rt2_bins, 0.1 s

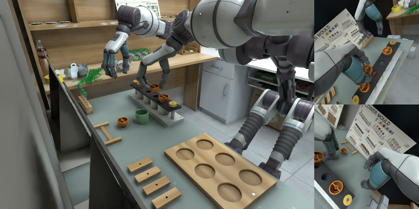R 634 -437 150, -1 3 -100, 97 23 -1, 46, tips 21 25 153, 34 91 155, 9 91 155. L 574 -257 125, 0 -2 -100, -80 60 -1, 33, tips 22 -31 153, 34 -85 154, 9 -85 154. Camera 1020 336 408, -55 -71 -45, -79 62 -2

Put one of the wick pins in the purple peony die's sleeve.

0 143 118 128 128 128 123 156 128 128 128 128 128 128 128 128 128 126 127 126 128 128 128 216 128 128 128 128 128 128 128 128 128
